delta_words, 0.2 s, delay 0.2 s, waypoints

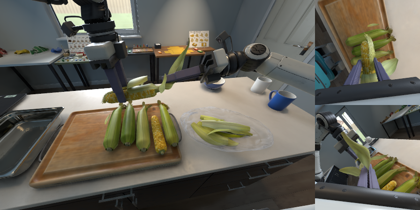R 29 178 333, -96 27 -1, 20 72 67, 2. L -117 222 310, 9 100 0, 2 0 100, 41. Base. Head -12 41. Camera 450, 0 66 75, 100 0 0

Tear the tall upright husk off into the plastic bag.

R right 33 up 7 near 13 tipaway 0 open 3 L left 3 tipaway 0 close 10 B500500500 E499500
